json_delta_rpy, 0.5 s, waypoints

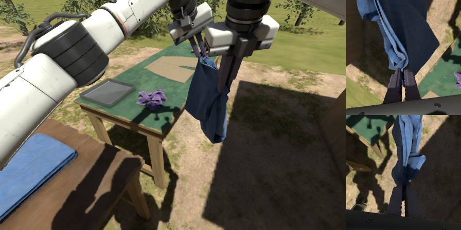R 546 -29 1173, 28 -1 -96, 34 -94 10, 7. L 723 47 1184, 42 -35 -84, -25 85 -47, 7. Base. Head 14 40. Camera 153 20 1379, 74 19 -65, 25 -97 0

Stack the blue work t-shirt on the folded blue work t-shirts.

{"right": {"position": {"x": -0.5, "y": 1.5, "z": -0.2}, "rotation": {"roll": 0.0, "pitch": 0.0, "yaw": -0.1}, "grip": 0.04}, "left": {"position": {"x": -0.3, "y": 1.0, "z": 0.0}, "rotation": {"roll": 0.0, "pitch": -0.1, "yaw": -0.1}}, "base": {"forward": 37.3, "left": 4.1, "turn_left": 14.9}, "head": {"pan": -0.1, "tilt": 0.0}}
